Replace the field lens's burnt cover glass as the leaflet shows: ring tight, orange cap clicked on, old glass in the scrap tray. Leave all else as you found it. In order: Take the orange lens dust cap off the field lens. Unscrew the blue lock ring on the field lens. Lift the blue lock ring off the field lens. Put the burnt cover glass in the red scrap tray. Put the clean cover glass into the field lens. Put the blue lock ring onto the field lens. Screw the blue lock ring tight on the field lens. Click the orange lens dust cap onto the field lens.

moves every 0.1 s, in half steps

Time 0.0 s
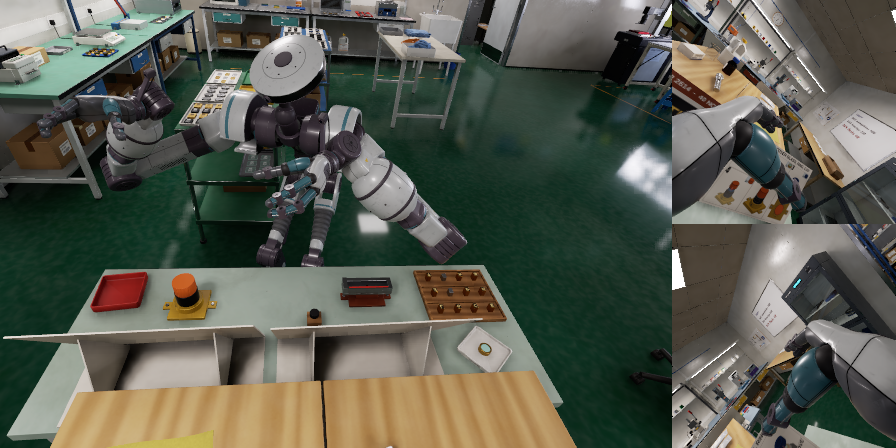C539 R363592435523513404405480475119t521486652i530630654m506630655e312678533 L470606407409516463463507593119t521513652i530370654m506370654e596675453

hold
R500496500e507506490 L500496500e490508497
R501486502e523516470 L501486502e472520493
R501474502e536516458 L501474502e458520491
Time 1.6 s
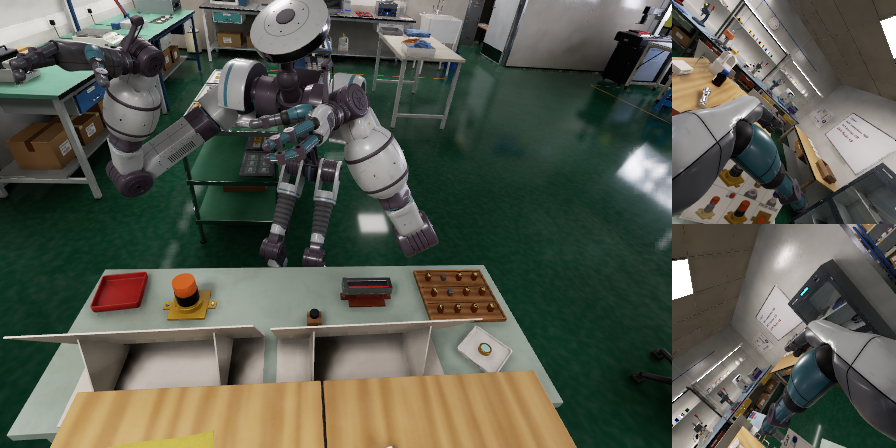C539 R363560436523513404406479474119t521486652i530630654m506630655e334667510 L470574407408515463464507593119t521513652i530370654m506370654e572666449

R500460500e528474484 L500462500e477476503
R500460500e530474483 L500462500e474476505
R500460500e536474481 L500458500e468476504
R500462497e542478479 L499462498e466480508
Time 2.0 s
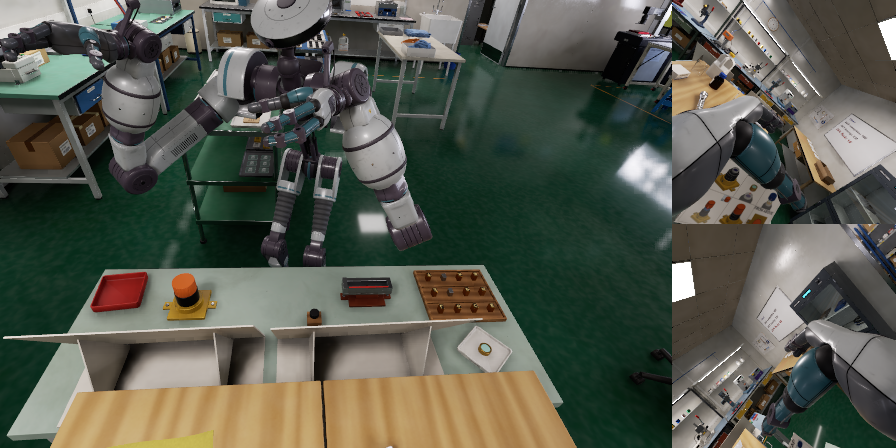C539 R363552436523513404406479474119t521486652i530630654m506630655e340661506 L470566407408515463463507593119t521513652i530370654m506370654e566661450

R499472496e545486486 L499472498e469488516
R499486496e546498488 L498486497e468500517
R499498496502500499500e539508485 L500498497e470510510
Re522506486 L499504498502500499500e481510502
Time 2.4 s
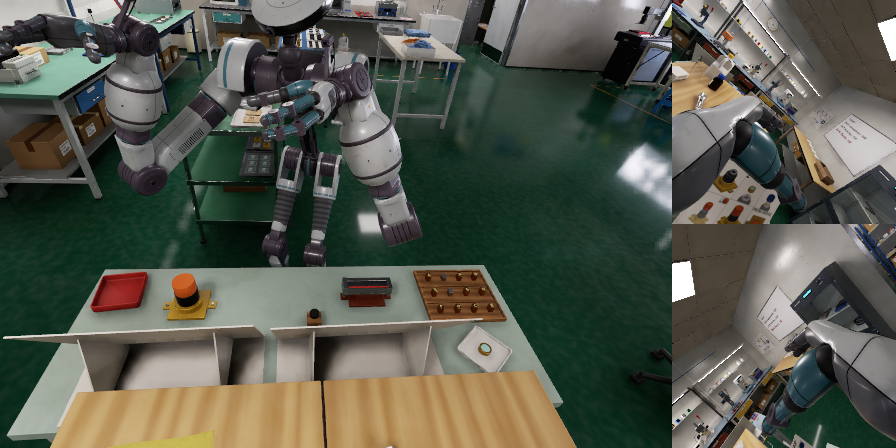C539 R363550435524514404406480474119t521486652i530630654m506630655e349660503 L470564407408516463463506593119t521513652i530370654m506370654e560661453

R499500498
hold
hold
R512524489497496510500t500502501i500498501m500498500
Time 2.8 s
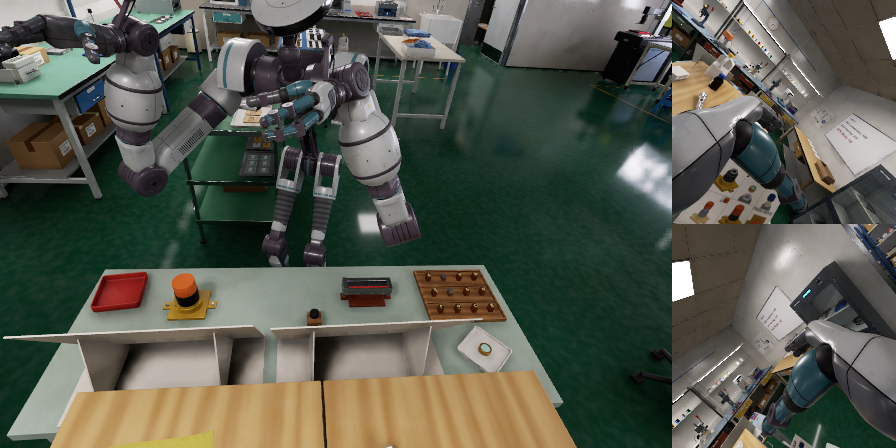C539 R363550435523513404406479474119t521487652i530630654m506630655e350661503 L470564407409516463463506593119t521513652i530370654m506370654e559661453

R525552473497488520500t500505501i500495501m500494500
R531574461495484526500t500508501i500492501m500491500
R533582460495480529500t500510501i500491500m500490500e510582596
R538592461494478532500t500510500i500490500m500490500e505576606
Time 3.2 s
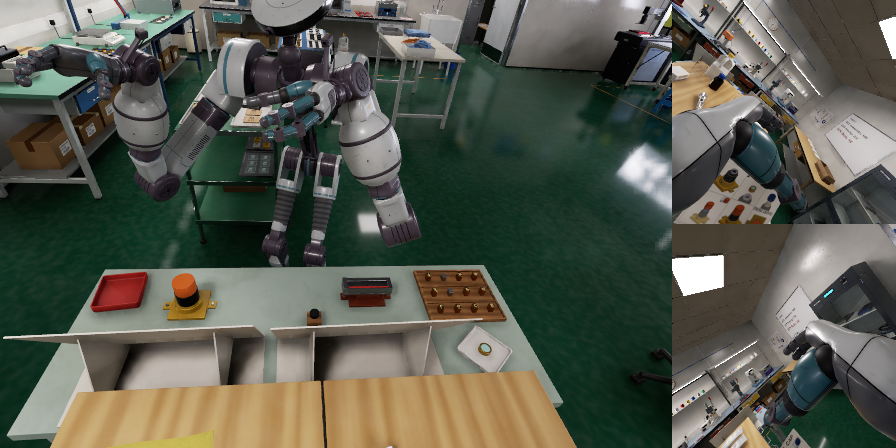C539 R370566427532517407416460464102t522497653i530619655m506620654e352675517 L470564407409516463464506593119t521513652i530370654m506370654e559661453

R541592464494478532500t500510500i500490500m500490500e501562607
R539592465494478532500i500495500m500495500
R540592467496478531500t500508501i500494500m500496500
R539594468496478531500t500501500i500500499m500499500
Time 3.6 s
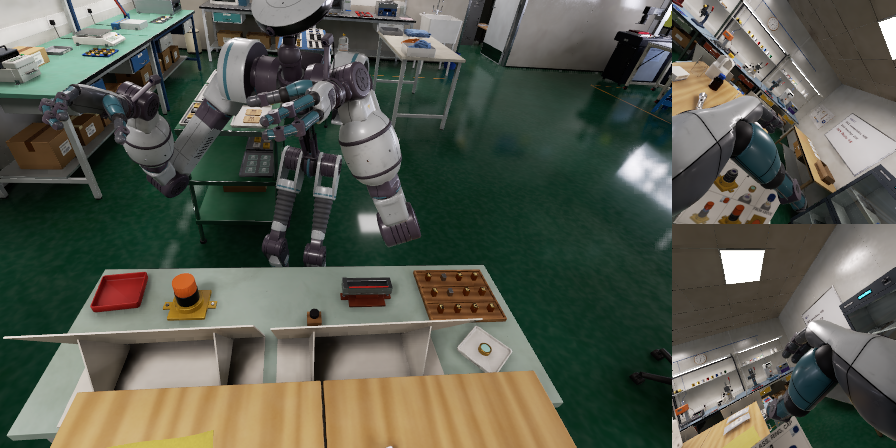C539 R379586420541524412434441454083t522507654i530610655m506612654e352686538 L470564407409516463464506593119t521513652i530370654m506370654e559661453

R540592470496478531500t500502500i500497500m500496500e468504587
R539592473497478532500t500508500i500494500m500496500e455486579
R539590475497478532500t501523499i500485500m500492499e449474569
R539586478497480532500t500499500i500501500m500499500e441462557
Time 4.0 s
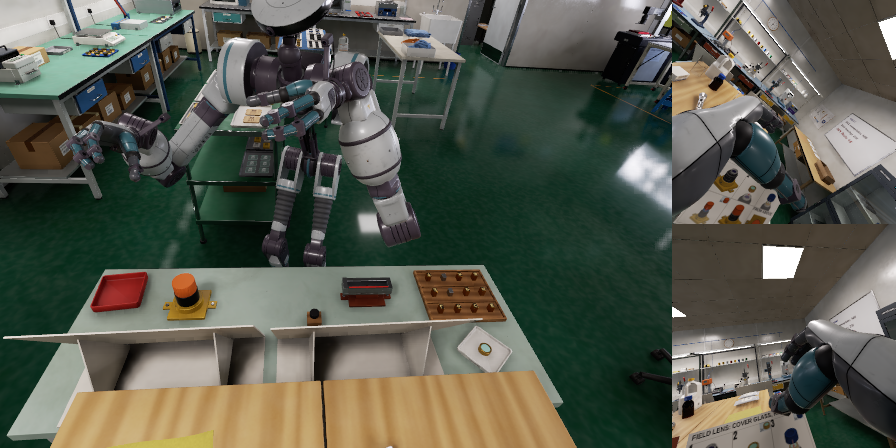C539 R387603416546531417454428448068t522516654i530602655m506607654e344684554 L470563407409516463464506593119t521513652i530370654m506370654e559661453

R537584479499480531500t499492499i500505500m500501500e434448545
R536582481499478531500
R535578483500478533500
R534574485500480533500t500499500
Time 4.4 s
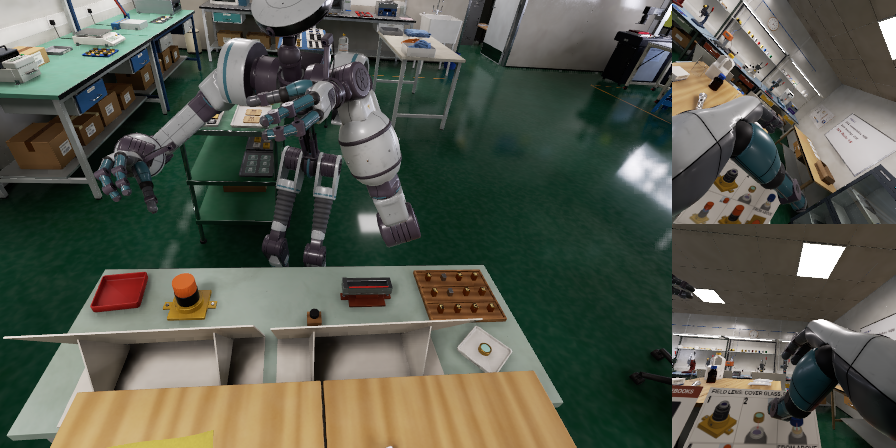C539 R396623412549543424484419444079t521508653i530607655m506608654e331673561 L470563407409516463463506593119t521513652i530370654m506370654e559661453

R533570487500482533500
R532566489501482534500
R530562490502482536500
R526556491504482535500
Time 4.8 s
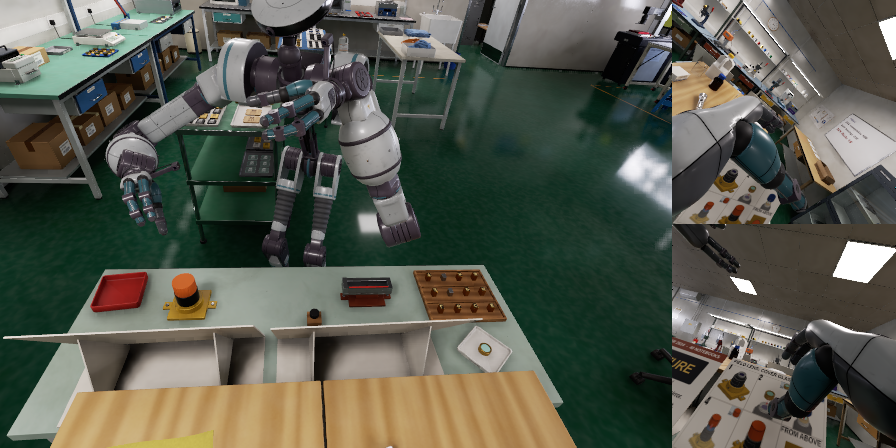C539 R403638409545555430511418443079t521508653i530607655m506608654e320657559 L470563407409516463463506593119t521513652i530370654m506370654e559661453

R524552492504482535500
R522548493504482535500
R521544494505484534500e467408463
R519538498505484534500e477420463
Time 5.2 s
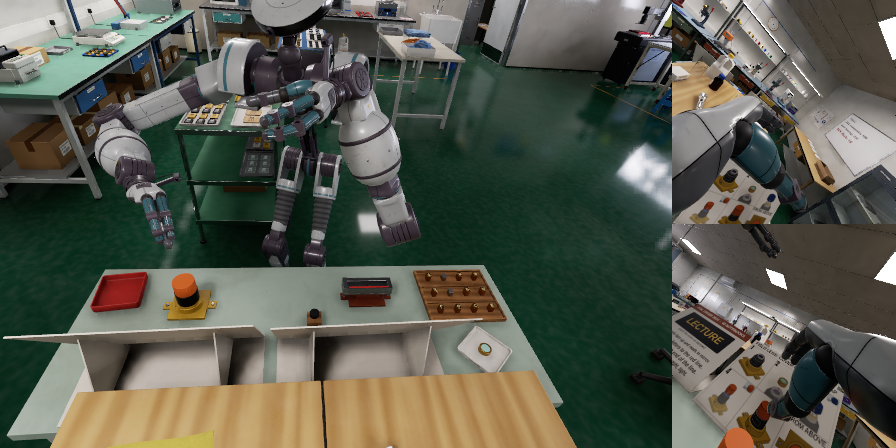C539 R407648408538567436537426444079t521508653i530607655m506608654e312639552 L470563407409516463463506593119t521513652i530370654m506370654e559661453

R519536498505484534500
R518532497505484536500
R518528497505486536500
R516524498507486535500
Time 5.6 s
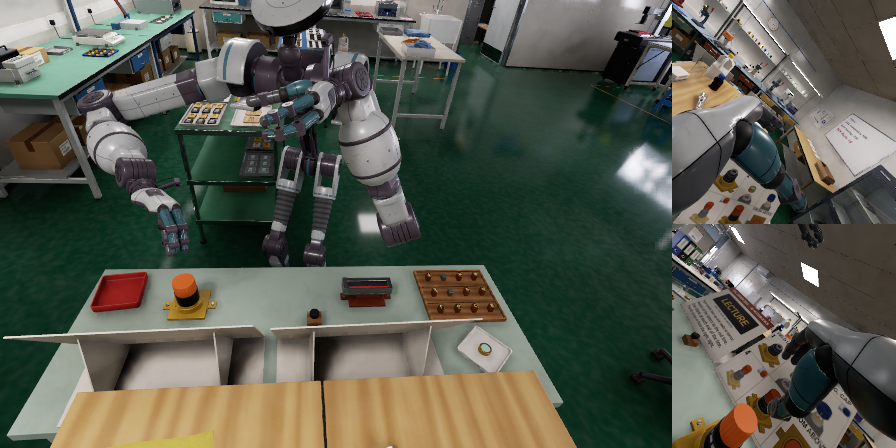C539 R410656408526577441560440448079t521508653i530607655m506608654e309625543 L470564407409516463463506593119t521513652i530370654m506370654e559661453

R516524501509486536500
R514518499509486536500
R513516500509486536500
R512510499509488536500
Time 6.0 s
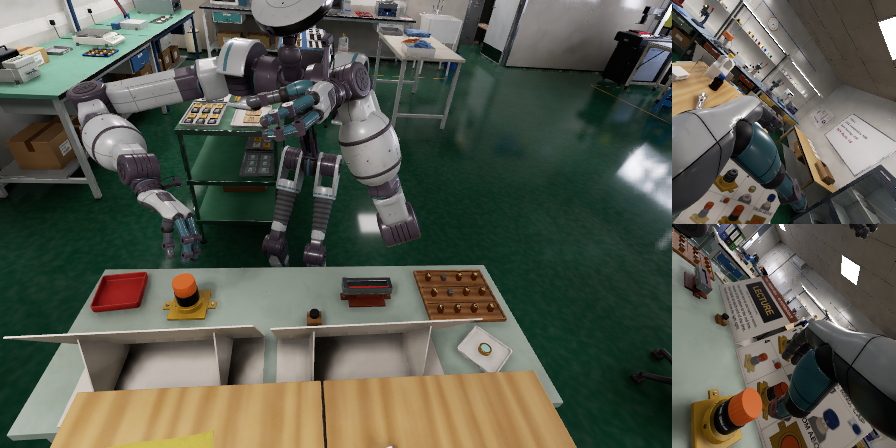C539 R412660408510585448578461452079t521508653i530607655m506608654e310614534 L470563407409516463463506593119t521513652i530370654m506370654e559661453

R510508497509488536500
R509506498509488536500
R507506500511488534500e517460450
R507504500511488534500
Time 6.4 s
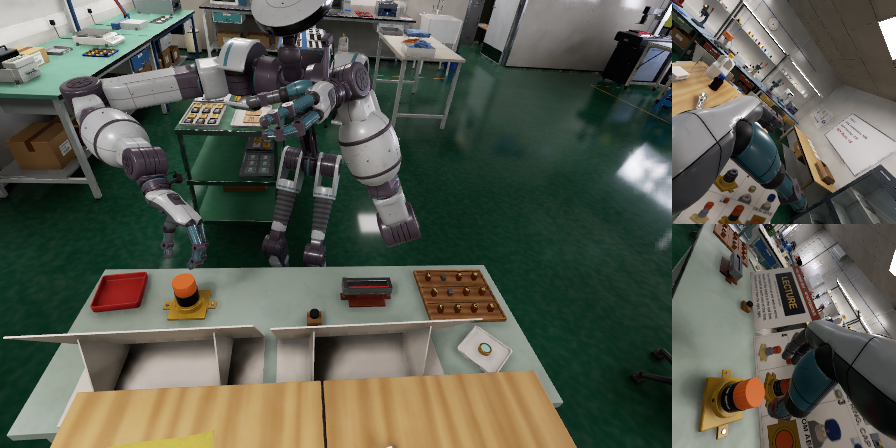C539 R413662408492588454589486457079t521508653i530607655m506608654e313608524 L470563407409516463463506593119t521513652i530370654m506370654e559661453

R506502498511490534500
R504500499507494522500
R500498500
R498500501501500502500
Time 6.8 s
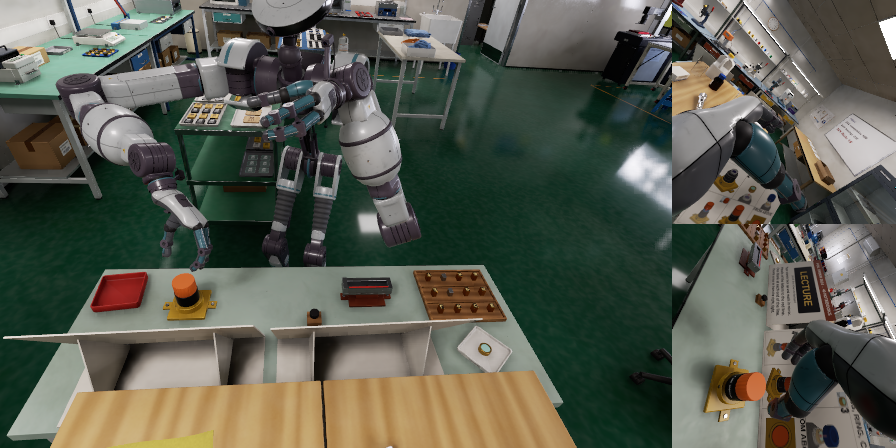C539 R413662408482588456592500460079t521508653i530607655m506608654e316603517 L470564407409516463463506593119t521513652i530370654m506370654e559661453

L498498501
hold
Re500482497
Re501462494
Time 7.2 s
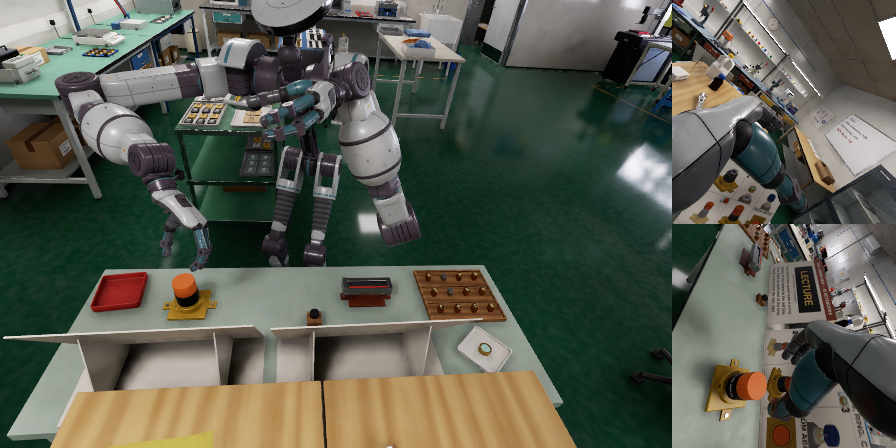C539 R413662407481588457592500460079t521508653i530607655m506608654e316602516 L470563407409516463463506593119t521513652i530370654m506370654e559661453

Re502454493
R501500502e500456497
Re504456495
Re505454494
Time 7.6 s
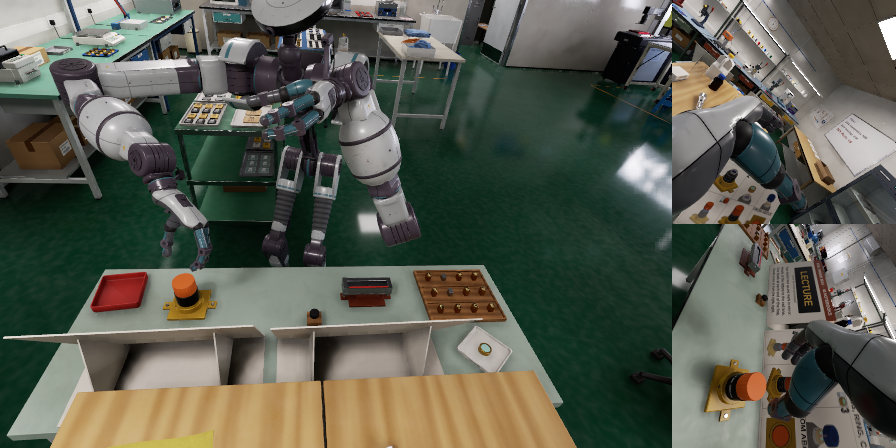C539 R413662408481588456592500460079t521508653i530607655m506608654e316592515 L470563407409516463463506593119t521513652i530370654m506370654e559661453

Re507452492
Re507462492
hold
hold
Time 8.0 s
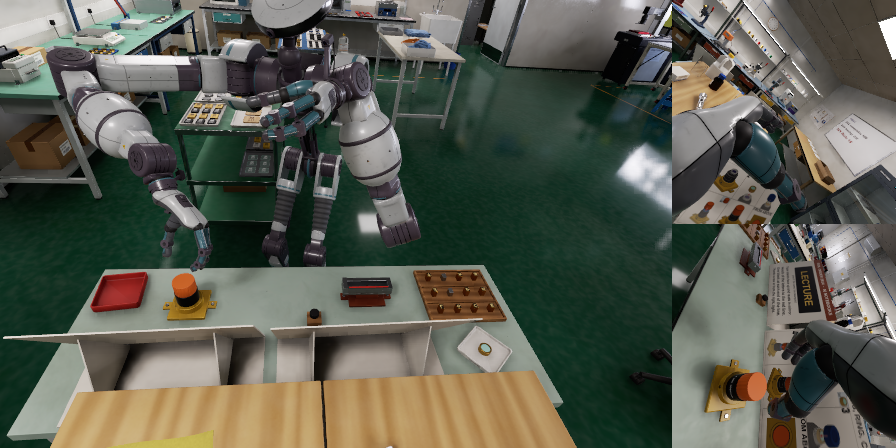C539 R413662408481588457592500460079t521508653i530607655m506608654e317585514 L470563407409516463463506593119t521513652i530370654m506370654e559661452

hold
hold
hold
R492530496
R485562494
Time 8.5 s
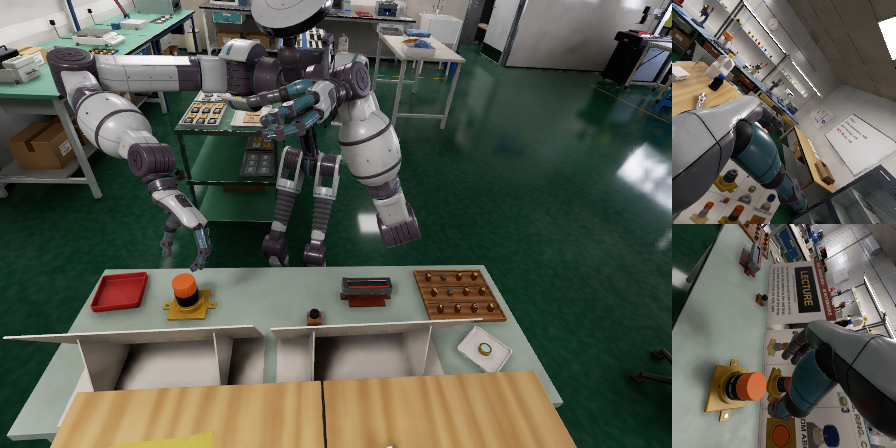C539 R413662408481588456592500461079t521508653i530607655m506608654e317586514 L470563407409516463463506593119t521513652i530370654m506370654e559661452

R482584493e502536493
R485582494
R492570496500500500500
R496554501
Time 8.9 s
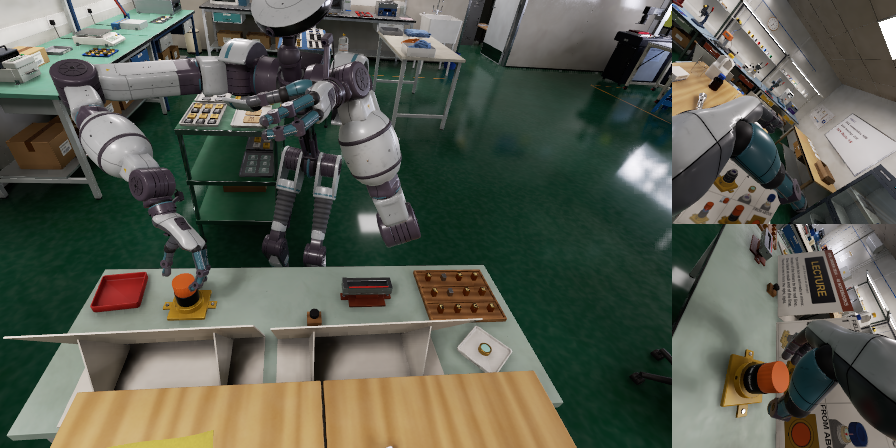C539 R410679406481588457592500461079t521508653i530607655m506608654e318594513 L470563407409516463463506593119t521513652i530370654m506370654e559661452

R498526501
R500510500
hold
R500500500t500503500i500498500m500498500
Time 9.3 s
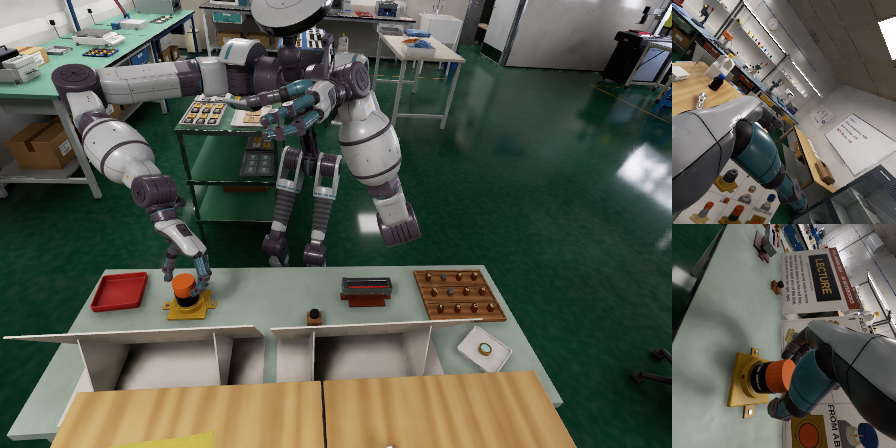C539 R410684406481588457592500461079t521509653i530607655m506608654e318596512 L470563407409516463463506593119t521513652i530370654m506370654e559661452

Rt500506500i500495500m500495500
Ri500495500
Rt500505500i500495500m500495500
Rt500504500i500495500m500495500
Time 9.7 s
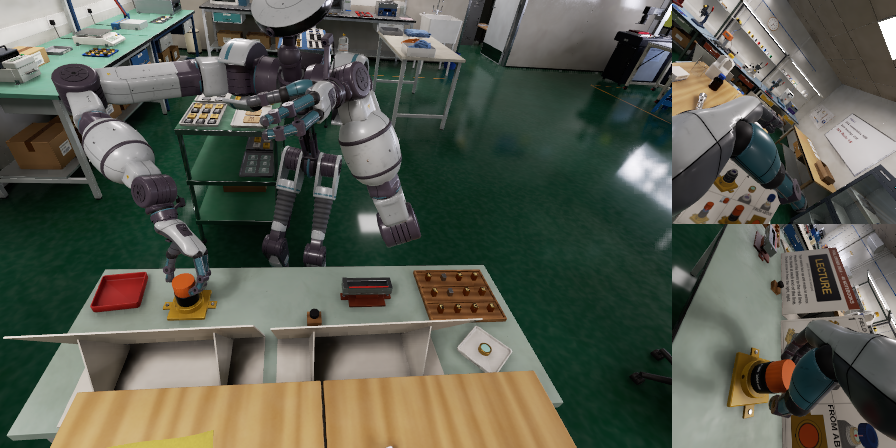C539 R410684406481588457592500461068t521514653i530602655m506603654e318596512 L470563407409516463463506593119t521513652i530370654m506370654e559661452

Rt500504500i500495500m500495500
Rt500504500i500495500m500495500
Rt500504500i500499500m500495500
Rt500504500i500501500m500495500
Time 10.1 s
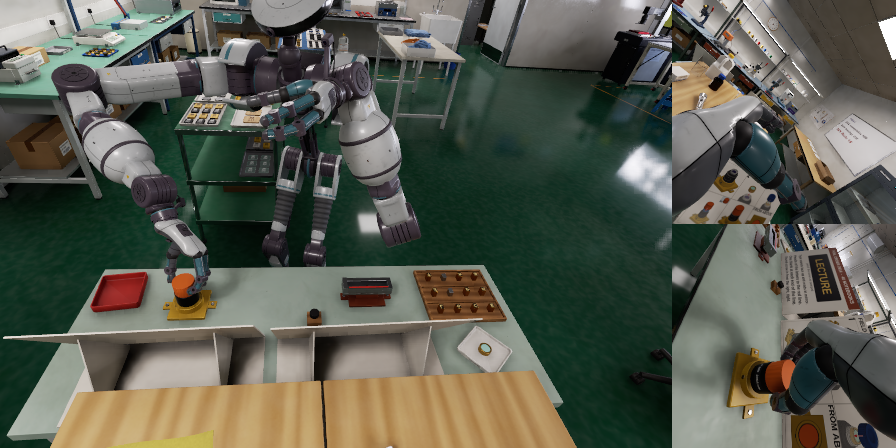C539 R410684406481588457592500461057t521520653i530598655m506596654e318596512 L470563407409516463463506593119t521513652i530370654m506370654e559661452

Rt500504500i500501500m500500501
Rt500504500m500501500
Rt500504500
Rt500503500
Rt500503500
Rt500504500i500496500m500497500
Rt501516497i500488499m500493499
Rt502528493i500480497m500489497
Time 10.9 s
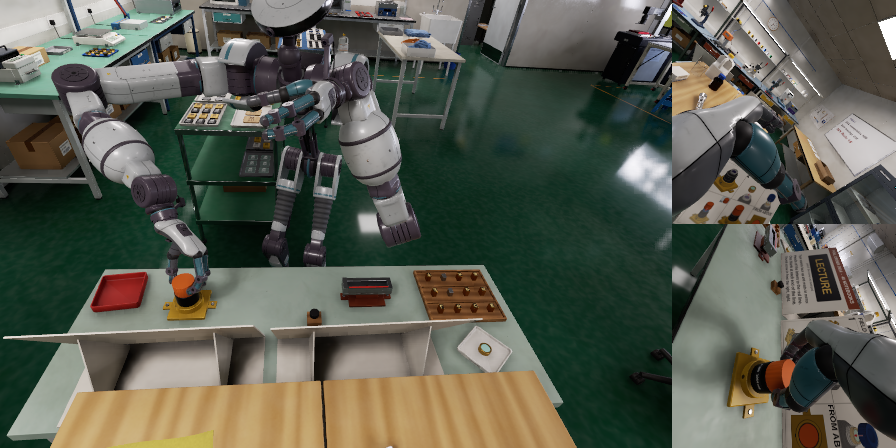C539 R410684406481588457592500461051t522525653i530598655m506596655e318596512 L470563407409516463463506593119t521513652i530370654m506370654e559661452

Rt503531491i500479496m500489497
Rt503532491i499478496m501488497
Rm501488497
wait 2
R500488500
R500474500
R500454503
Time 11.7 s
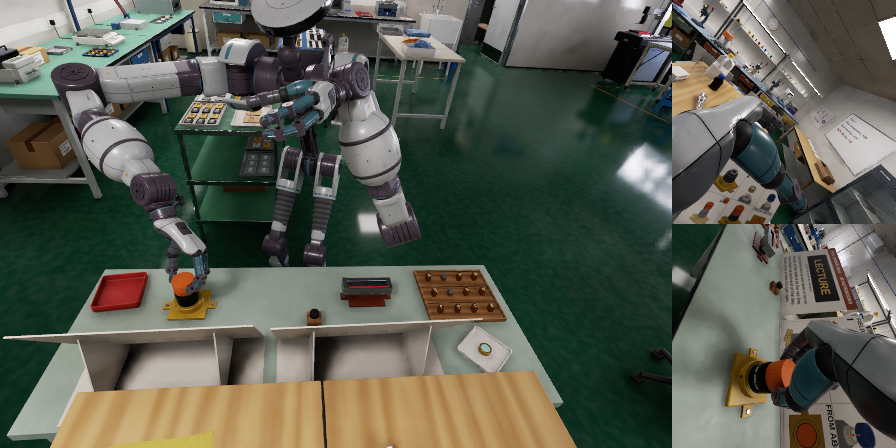C539 R410681406481588457592500461049t522527653i530597655m506595654e318595513 L470563407409516463463506593119t521513652i530370654m506370654e559661452

R493444508e492466516
R470458530500504500500e479472541
R445482554500508500500e463490573
R429510569502510499500e458510590
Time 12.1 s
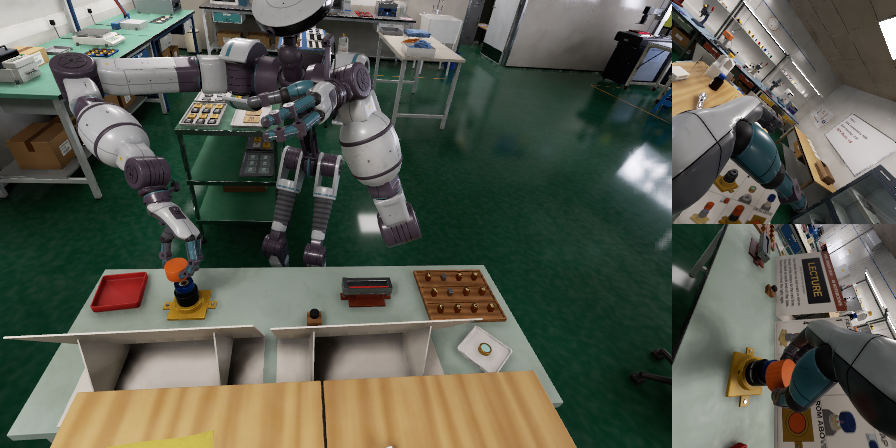C539 R404674412480588457591500458049t522527653i530597655m506595654e313591522 L470564406408516463464506593119t521513652i530370654m506370654e559661453

R427518566500510500500e462512589
R434546562500510500500
R446562551500512500500
R464580535501512502500
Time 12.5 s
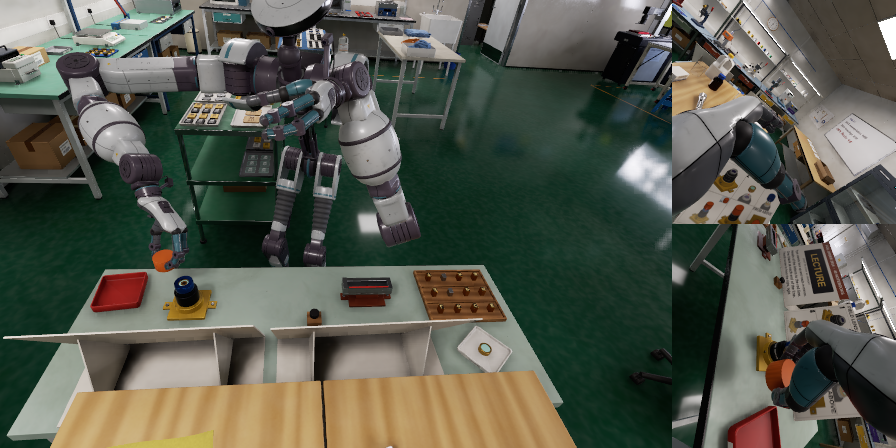C539 R390682426477588459587499451049t522527653i530597655m506595654e306596539 L470563407409516463464506593119t521513652i530370654m506370654e559661452

R479590518501510502500
R490580507500508500500
R497564502500506500500
R500542500500504500500
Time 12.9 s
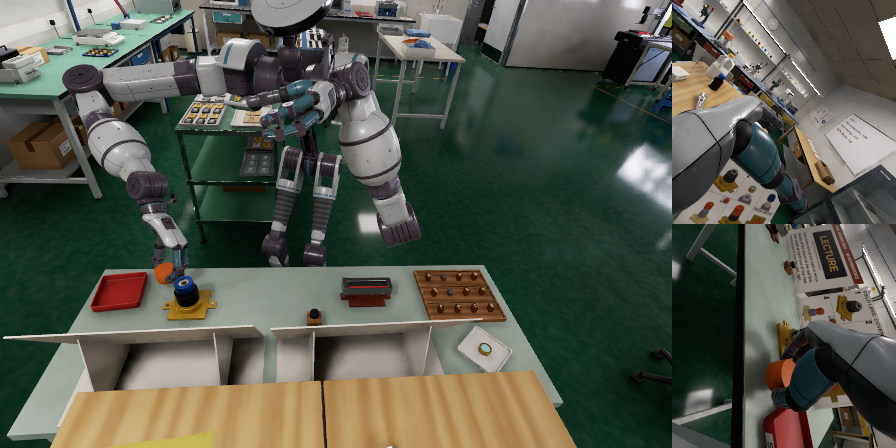C539 R387698428475588461584500446049t522527653i530597655m506595654e307606540 L470563407409516463463506593119t521513652i530370654m506370654e559661452

R502526499t501524494i500483497m500491498e504510492
R502512499t500508499i500494500m500497500
Rt500499500i500501500m500501500
hold
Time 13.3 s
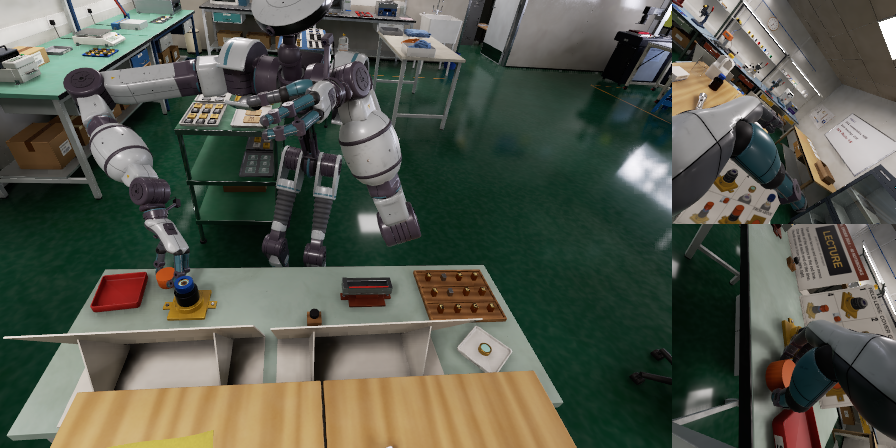C539 R387702428474588461584500445051t521525653i530597655m505596655e307607539 L470563407409516463463506593119t521513652i530370654m506370654e559661453

Rt501500500i500501500m500501500
Rt501500500i500501500m500501500
Rt501498500i500503500m500503500
Rt500492500i500507500m500507500 L500500500
Rt500486500i500509500m500509500
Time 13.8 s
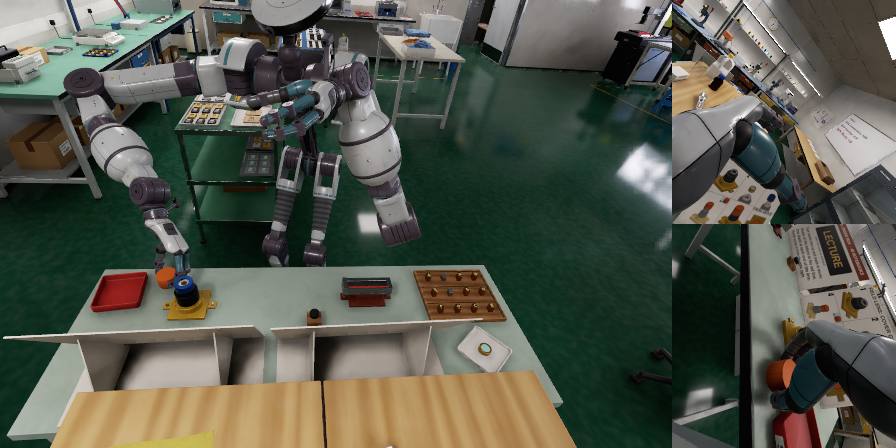C539 R387702428474588461584500445063t522519653i530604655m505602655e307607539 L470563407409516463463506593119t521513652i530370654m506370654e559661453

Rt500490500i500506500m500506500
Rt500495500i500501500m500502500
Rm500499500
Ri499497500
hold
Ri500498500
hold
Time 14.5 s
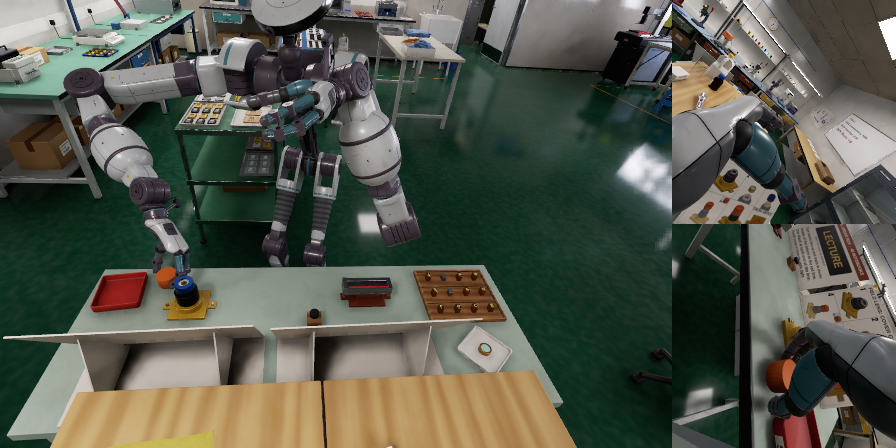C539 R387702428474588461584500445073t522512653i530605655m505605655e307607539 L470563407409516463463506593119t521513652i530370654m506370654e559661453

hold
R500472500505512496500
R500444500507524492500
R500428497510532490500
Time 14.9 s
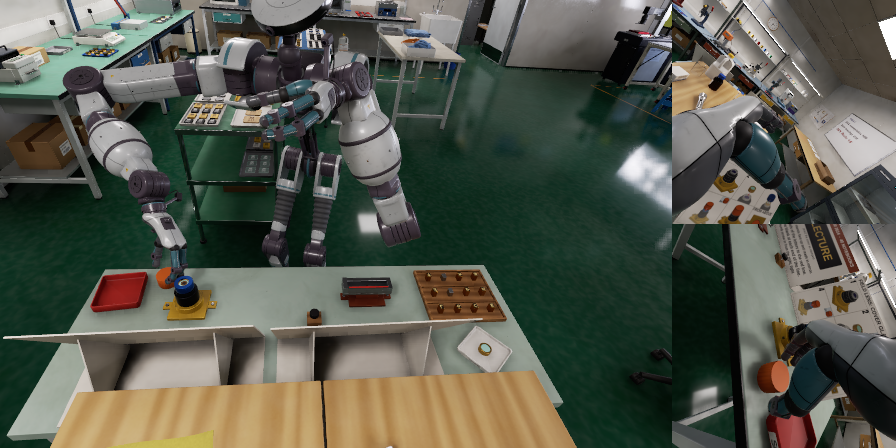C539 R387694428474591467577499436073t522512653i530604655m505605655e307606540 L470563407409516463464506593119t521513652i530370654m506370654e559661453

R502430496510532490500
R506432491510532490500e500478490
R509440488510534490500t500501500i500499500m500498500e504478479
R516446481509534488500t500505500i500496500m500495500
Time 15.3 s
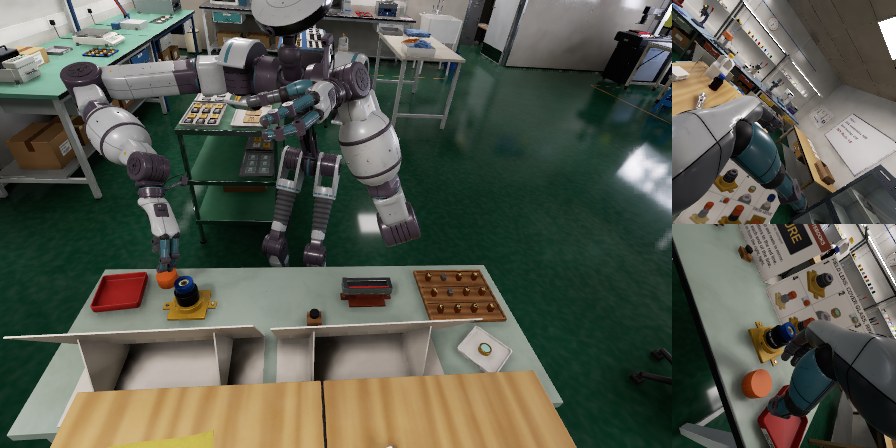C539 R388681427475595480559499419071t522512653i530604655m505603655e307602538 L470563407409516463463506593119t521513652i530370654m506370654e559661453

R520454477509534488500i500496500m500495500
R525464471508532487500t500504500i500495500m500495500
R532472466506532488500t500504500i500495500m500495500
R537482459506534488500t500504500i500496500
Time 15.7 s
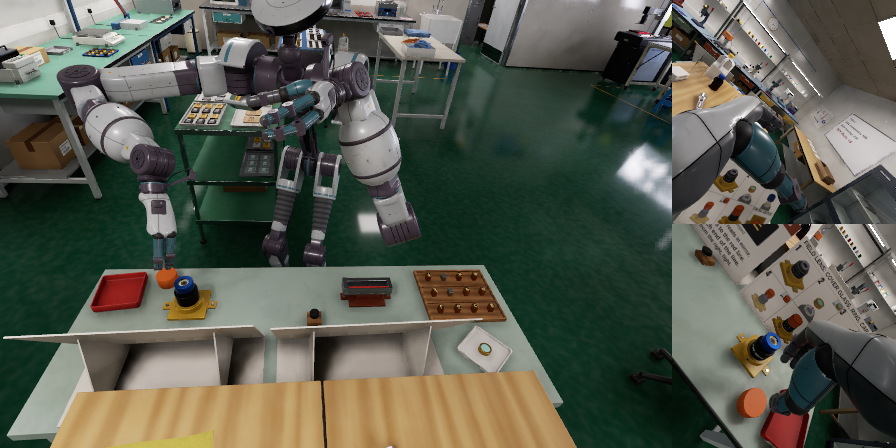C539 R394673421481598491537498407059t522518653i530597655m505597655e310601529 L470563407409516463463506593119t521513652i530370654m506370654e559661453

R544488452505534486500t500502500m500499500e529506433
R547496449505532486500t500510499i500493499m501496499e536506428
R549498448503532488500t499501500i500499500m501500500e538510428
R545506453503532488500e537516437
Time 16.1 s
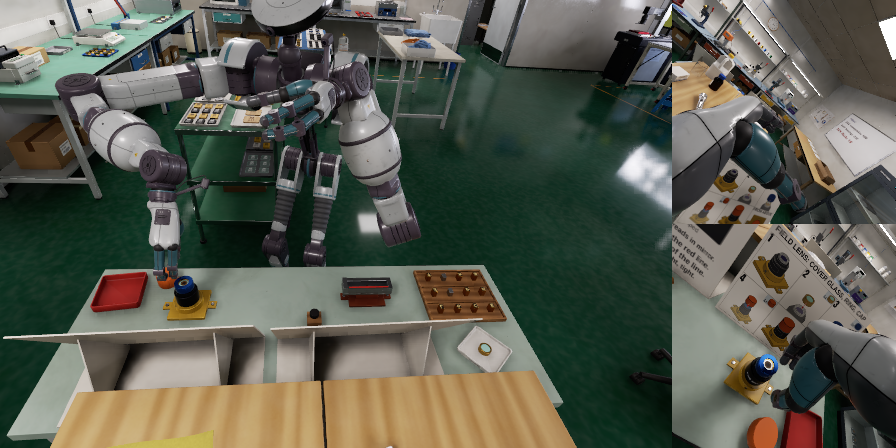C539 R405673410490599498513499401051t522523653i530594655m506595654e317602514 L470563407409516463463506593119t521513652i530370654m506370654e559661453

R537514459502534486500m500502500e535522446
R524526472500534487500
R514540485500530487500
R504542492498520491500
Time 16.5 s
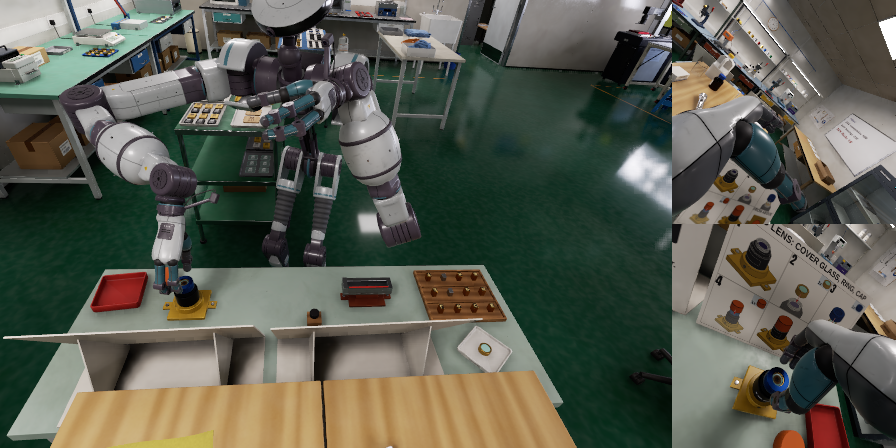C539 R410679405500600501490501400055t521520653i530595655m506596654e323608506 L470563407409516463463506593119t521513652i530370654m506370654e559661452

R500538497
R500524500
hold
hold
Rt500503500i500498500m500499500
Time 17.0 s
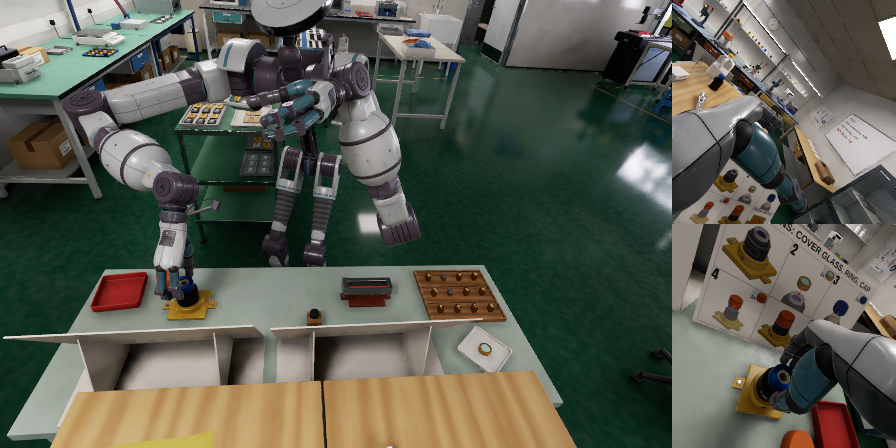C539 R410683405500600500489500401055t521520653i530595655m506596654e324612505 L470563407409516463463506593119t521513652i530370654m506370654e559661452

Rt500506500i500494500m500495500
hold
Rt500505500i500494500m500495500
Rt500499500i500494500m500495500
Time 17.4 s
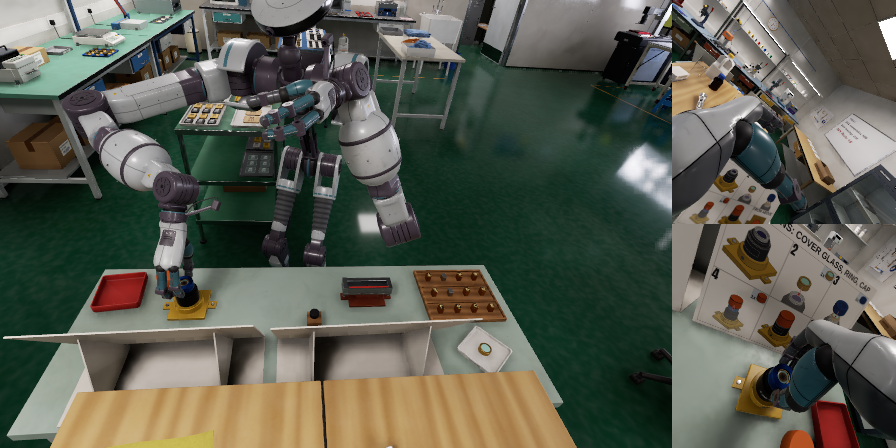C539 R410683405500600500489500401045t521524654i530589655m506591654e324612505 L470563407409516463463506593119t521513652i530370654m506370654e559661452

Ri500499500
Rm500496500
Rm500496500
Rm500496500
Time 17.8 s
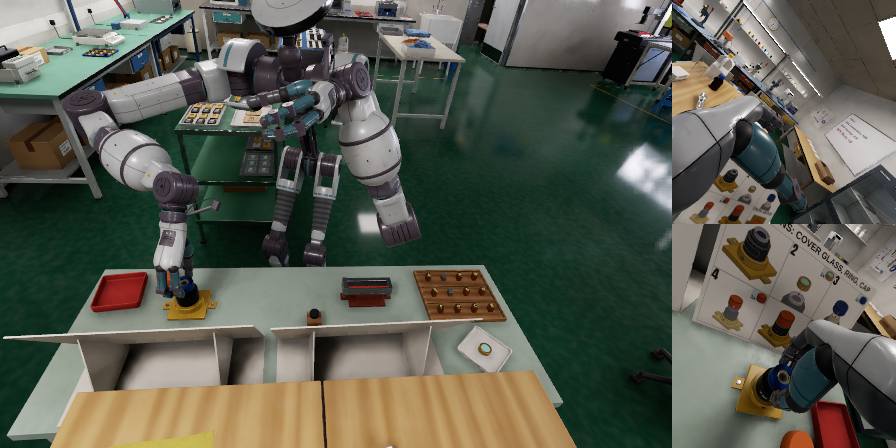C539 R410683405500600500489500401044t521523654i530589655m506586654e324612505 L470563407409516463463506593119t521513652i530370654m506370654e559661452

Rm500496501
Rt501507499i500495499m500499500
Rt502520496i500487497m500495498
Rt503531492i499480495m500491496
Rt502526494i499483496m500492497
Rt502522495i499485496m500494497
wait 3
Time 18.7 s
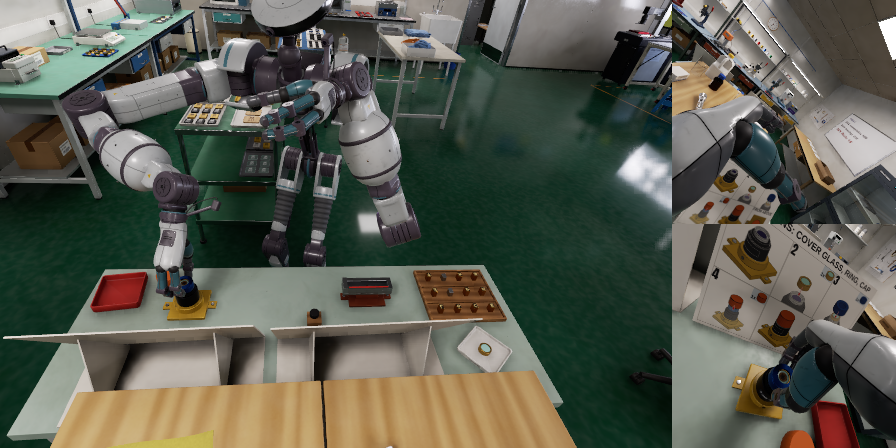C539 R410683405500600500489500401039t521526653i530587654m506583654e324612505 L470563407409516463463506593119t521513652i530370654m506370654e559661452

R500498500500470500500e488484514
R503498500500436500500
R503498500500424497500t502526494i500483496m501493498e480462523
R501498502500430497500t502529493i500480495m501492498e487458512
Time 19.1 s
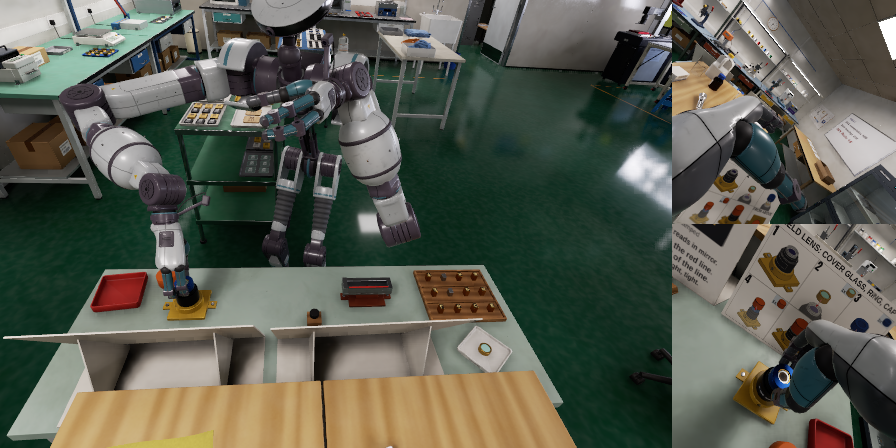C539 R410683405499600500518500402039t521526653i530587654m506584654e321607509 L470563407409516463464506593119t521513652i530370654m506370654e559661453

R501498502500436497500t503532491i499478494m501490497
R504498502500440497500i499478494
R504498502500442497500
R501498502500440497500e507502490
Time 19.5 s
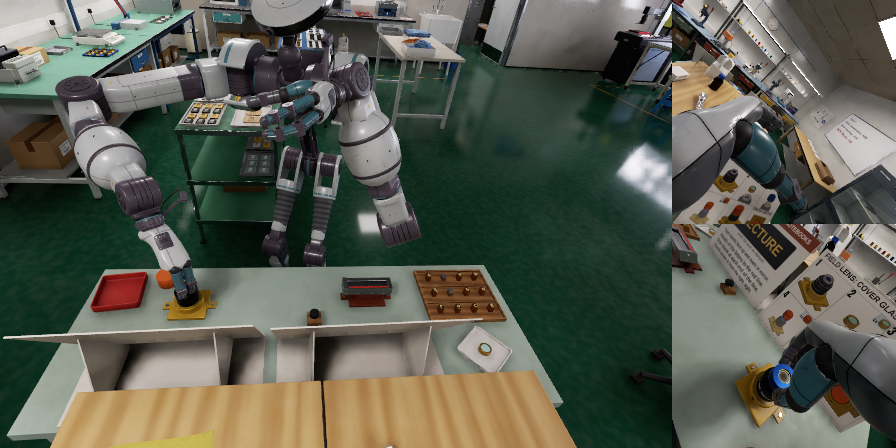C539 R410683405500600500564500423038t520527653i530587655m506584654e320603509 L470563407409516463463506593119t521513652i530370654m506370654e559661453

R504498502500440497500
R504496502500438500500e517546482
R502496503500432500500
R502496503502426499500
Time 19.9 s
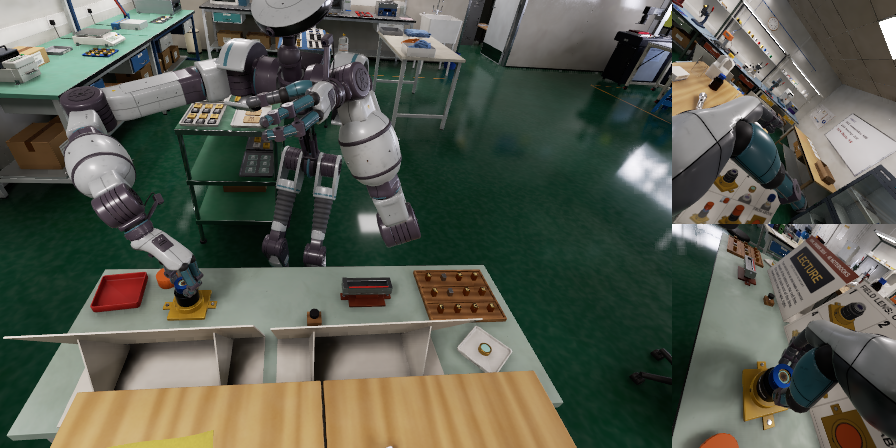C539 R410683405500600500592500460038t520527653i530587655m506584654e324611505 L470564407409516463463506593119t521513652i530370654m506370654e559661452

R502496503502420499500
R502496503500408500500e558516434
R501496504500396500500
R500496503501392502500e582498416
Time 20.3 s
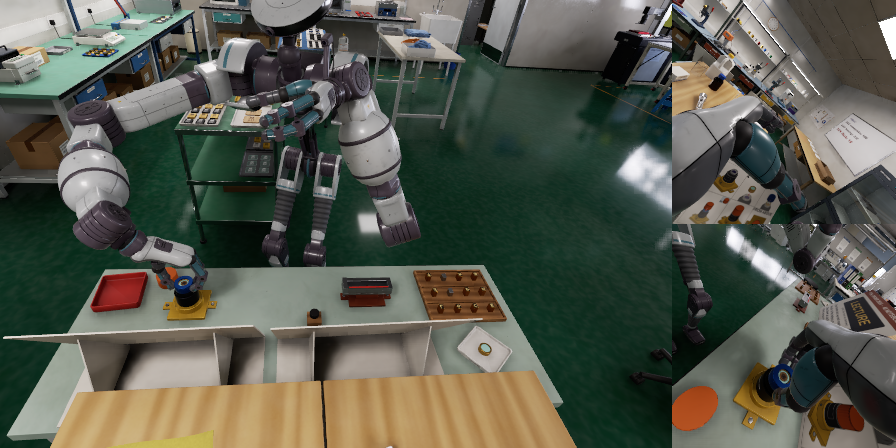C539 R410684405501600499597499525038t520527653i530587655m506584654e335615493 L470563407409516463463506593119t521513652i530370654m506370654e559661453

R500496503501392502500
R500498503500392503500e585482423
R500498503501394504500
R500498503501394504500e576460438
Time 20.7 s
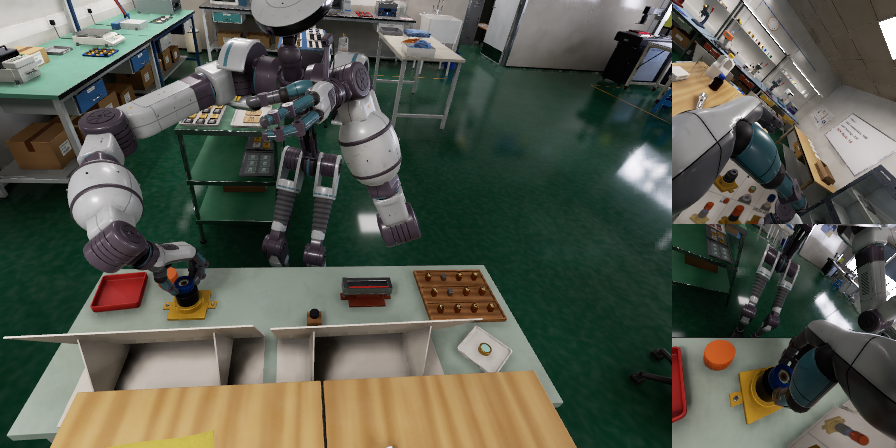C539 R411683405502600499551500586038t520527653i531587655m506584654e351613477 L470563407409516463463506593119t521513652i530370654m506370654e559661453

R500498503501408504500t505531491e558438451
R498498504501448504500
R497498502
hold
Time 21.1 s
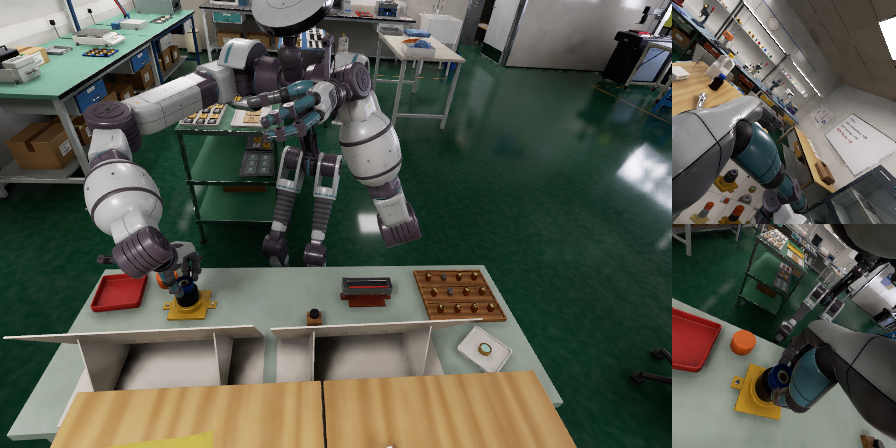C539 R411683405501600500511500599038t522526653i531587655m506583654e358606471 L470563407409516463463506593119t521513652i530370654m506370654e559661452

hold
Rt502520496i499487497m500495498
Rt500503500i500498500m500499500
Rt500499500i500501500m500501500
